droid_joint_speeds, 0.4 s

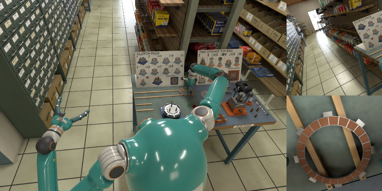R joints 86 82 -100 66 113 -67 32, 484 -546 23, 0 2 -100, 81 -58 -1, 126, tips 0 -75 145, 12 74 146, -12 74 146. L joints -6 52 54 137 -76 53 -124, 360 334 338, 81 -58 -7, -56 -75 -36, 126, tips 0 75 145, 12 -74 147, -12 -74 147. Torso joints 476. Base. Camera -322 289 1011, 64 -33 -70, -43 -90 4

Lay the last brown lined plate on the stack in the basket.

[-0.05, -0.02, 0.01, -0.02, 0.01, 0.04, -0.02, 0.00, 0.000, 0.000, 0.000, 0.000, 0.000, 0.000, 0.000, 0.000, 0.000, 0.00, 0.00, 0.00, 0.00, 0.00, 0.00, 0.01, 0.00, 0.000, 0.000, 0.000, 0.000, 0.000, 0.000, 0.000, 0.000, 0.000, 0.000, 0.000, 0.000, 0.000]
